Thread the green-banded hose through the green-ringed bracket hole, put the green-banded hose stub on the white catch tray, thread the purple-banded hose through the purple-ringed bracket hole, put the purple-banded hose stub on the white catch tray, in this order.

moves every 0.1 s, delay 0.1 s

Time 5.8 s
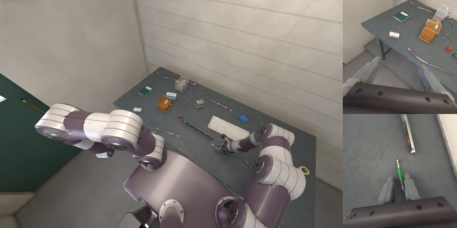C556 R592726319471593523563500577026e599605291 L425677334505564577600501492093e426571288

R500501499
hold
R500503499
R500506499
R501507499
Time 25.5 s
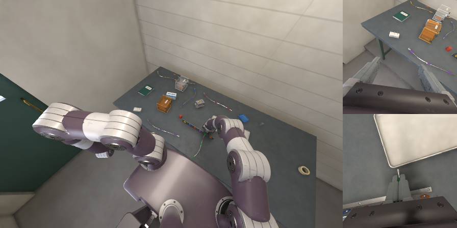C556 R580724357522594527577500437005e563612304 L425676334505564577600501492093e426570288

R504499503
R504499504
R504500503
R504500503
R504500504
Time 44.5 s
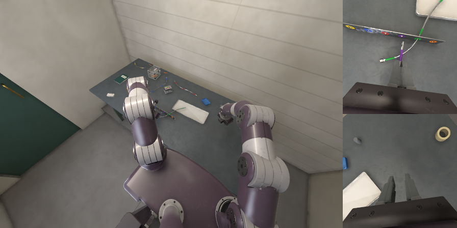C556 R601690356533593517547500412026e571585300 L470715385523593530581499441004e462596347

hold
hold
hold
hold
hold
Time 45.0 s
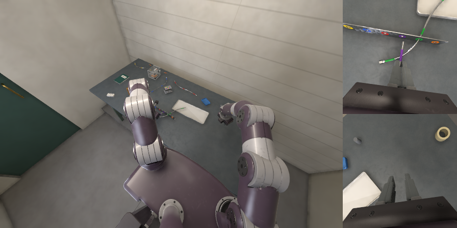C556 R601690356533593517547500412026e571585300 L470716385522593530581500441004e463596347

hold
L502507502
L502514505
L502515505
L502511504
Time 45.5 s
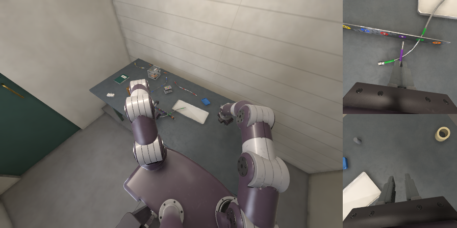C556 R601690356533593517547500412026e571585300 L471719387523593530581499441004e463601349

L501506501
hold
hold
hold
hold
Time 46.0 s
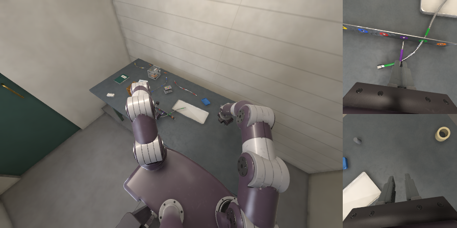C556 R601690356533593517547500412026e571585300 L471721388522593530581500441004e463602349

hold
L502501500
L503501502
L503501503
L503500504
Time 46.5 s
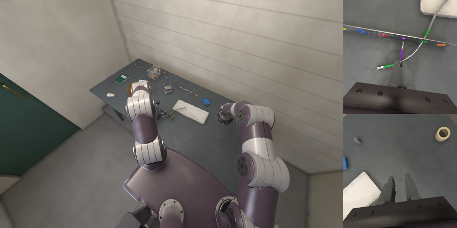C556 R601690356533593517547500412026e571585300 L472722389522593530581500441004e464603350

L504500504
L504500503
L504500503
L503500503
L503500503
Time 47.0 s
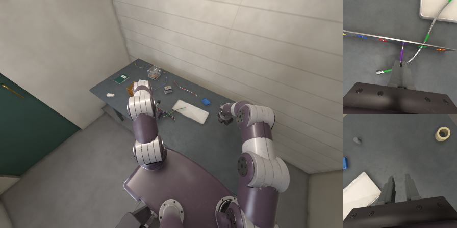C556 R601690356533593517547500412026e571585300 L474722391522593530581500441004e465603351

L504500503
L504500504
L504501503
L504501503
L504500504
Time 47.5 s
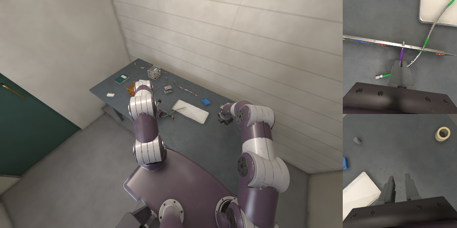C556 R601690356533593517547500412026e571585300 L475722393522593530581500441004e467603353

L503500503
L503500503
L503500503
L504500503
L504500503
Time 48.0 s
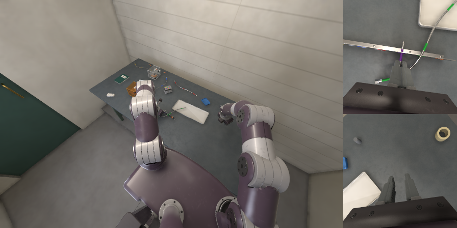C556 R601690356533593517547500412026e571585300 L477722396522593530581500441004e468604354

L504500503
L504500503
L503500504
hold
hold
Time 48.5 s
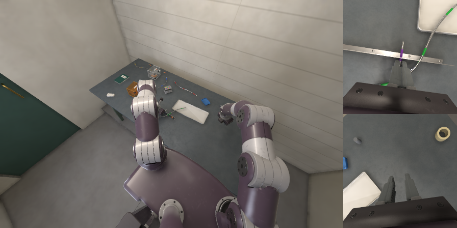C556 R601690356533593517547500412026e571585300 L479722399522593530581500441004e469604355

hold
L501500498500500500534
hold
hold
hold
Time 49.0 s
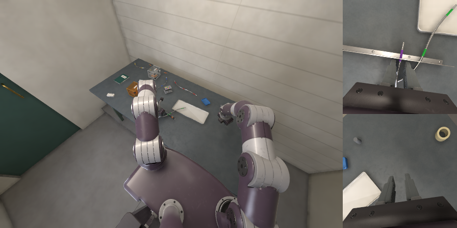C556 R601690356533593517547500412026e571585300 L479722399522593530581500441038e470604355

L500499499
L499487498
L500473498
L505476504498500502500
L512489513495499503500
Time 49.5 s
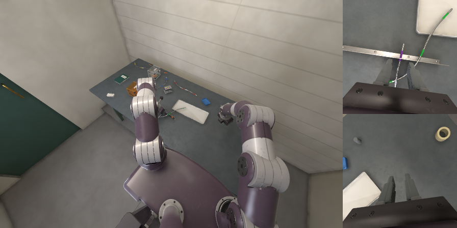C556 R601690356533593517547500412026e571585300 L479715399522593530581500441038e471596355

L517499519494499504500
L517501520495499504500
L511509513497499503500
L503519505
L500524500
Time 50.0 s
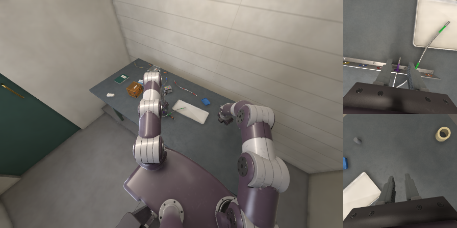C556 R600690356533593517547500412026e571585300 L485717407516596522581500442038e477601361

L499524499
L499516499
hold
hold
hold
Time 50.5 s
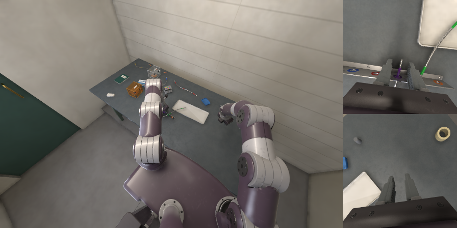C556 R600690356533593517547500412026e571585300 L485725407516596522582500442038e477608362

hold
hold
L500501498500500500462
hold
L501500498
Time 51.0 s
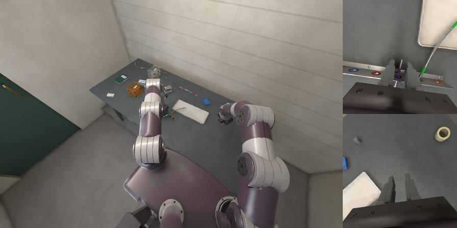C556 R600690356533593517547500412026e571585300 L485725407516596522582500442005e477608362

hold
hold
hold
L508499506501502500500
L515498513501504499500
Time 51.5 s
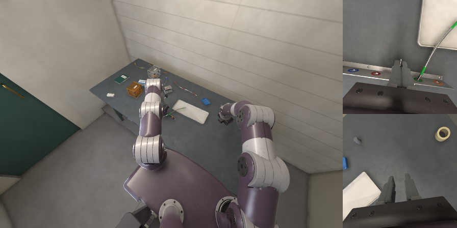C556 R601690356533593517547500412026e571585300 L486725408516596522581500441004e478608362

L517497515501504499500
L514498513502503499500
L512498510
L509498508501502500500
L508498506501503500500
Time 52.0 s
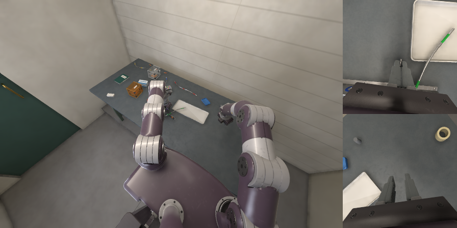C556 R600690356533593517547500412026e571585300 L493724415518596522578500437004e482611362

L510498507501503499500
L512497509502502499500
L513497511502503499500
L516496514503503498500
L520495516504504497500
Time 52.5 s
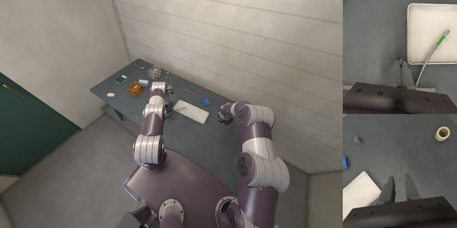C556 R601689356533593517547500412026e572585301 L499723419520595523574500433004e485614363

L523498511503507497500
L524497508504509496500
L528495505505512495500
L533494503505515494500
L532497501504514495500
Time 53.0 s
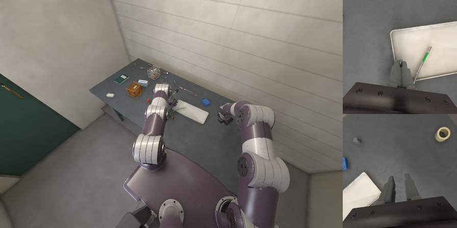C556 R600690356533593517547500412026e571585300 L512721424531592524560500420004e489618362

L527501500503511495500
L519504500502508497500
L510508499501505499500
L504508499500502501500
L501507499
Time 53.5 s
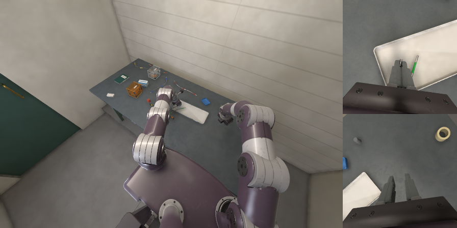C556 R600690356533593517547500412026e571585300 L520723424538590521549500413004e491625360

L500504499
L499502498
hold
L500500498
hold
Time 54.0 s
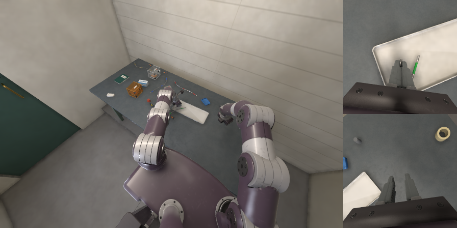C556 R600690356533593517547500412026e571585300 L520724424537590522549501413004e491626360

hold
L500500498500500500521
hold
hold
L500500499
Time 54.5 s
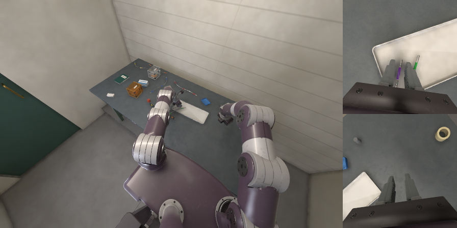C556 R600690356533593517547500412026e571585300 L520724424537590521549500413025e491626360

L500499499
L500491498
L500481498
L500468497
L500460493
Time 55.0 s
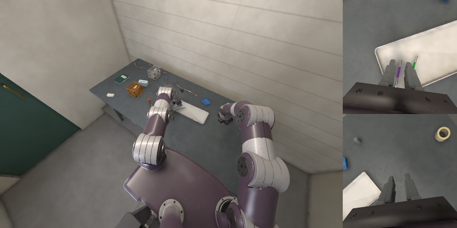C556 R600690356533593517547500412026e571585300 L520717424537590522549501413025e491617361

L500455486
L500452478
L499452473
L499455470
L500471478
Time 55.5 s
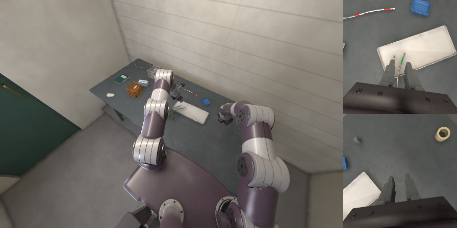C556 R600690356533593517547499412026e571585300 L520692414537590523550501413025e491586357

L501489490
hold
hold
hold
hold
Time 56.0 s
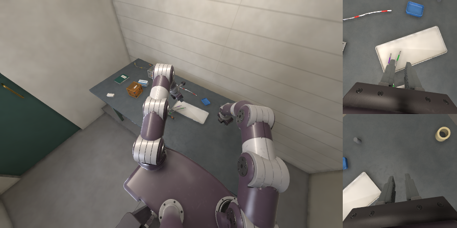C556 R600690356533593517547500412026e571585300 L520689412537590521549500413025e491583356

hold
hold
hold
hold
hold
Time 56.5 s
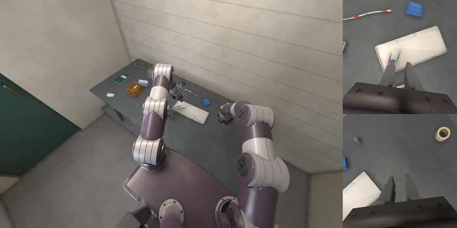C556 R600690356533593517547500412026e571585300 L520689412537590521549500413025e491583356

hold
hold
hold
hold
hold
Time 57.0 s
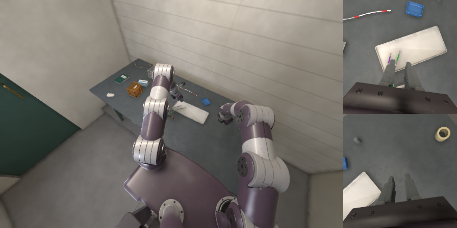C556 R600690356533593517547500412026e571585300 L520689412537590521549500413025e491583356

done
